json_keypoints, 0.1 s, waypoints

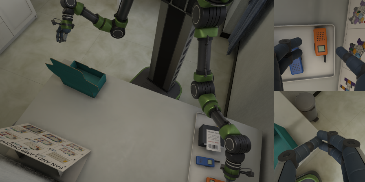R 492 -473 981, 53 -21 -82, -37 -93 0, 0, tips 0 -4 144, 12 4 146, -12 4 146. L 510 730 926, -1 31 -95, 95 29 8, 61, tips 0 39 145, 12 -39 146, -12 -39 146. Base. Camera 878 427 1904, -40 -29 -87, -64 77 4
{"right": {"points": [427.6, -447.4, 1079.2, 495.2, -463.6, 980.9, 487.9, -482.3, 981.0], "thumb": [0.0, -3.9, 143.9], "index": [11.5, 4.3, 145.8], "middle": [-11.5, 4.2, 145.8]}, "left": {"points": [511.6, 692.3, 1039.6, 548.5, 741.8, 929.0, 471.0, 718.3, 922.4], "thumb": [0.0, 39.3, 145.3], "index": [11.5, -39.1, 146.4], "middle": [-11.5, -39.0, 146.4]}, "base": [0.0, 0.0, 0.000]}

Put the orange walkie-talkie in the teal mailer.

{"right": {"points": [426.4, -449.6, 1079.3, 493.9, -465.3, 980.8, 486.8, -484.0, 980.9], "thumb": [0.0, -3.7, 143.6], "index": [11.5, 4.3, 146.0], "middle": [-11.5, 3.2, 145.2]}, "left": {"points": [520.2, 756.0, 1004.2, 556.2, 775.4, 884.2, 483.3, 737.8, 884.3], "thumb": [0.0, 40.3, 145.3], "index": [11.5, -38.4, 146.7], "middle": [-11.5, -38.4, 146.6]}, "base": [0.0, 0.3, 0.000]}
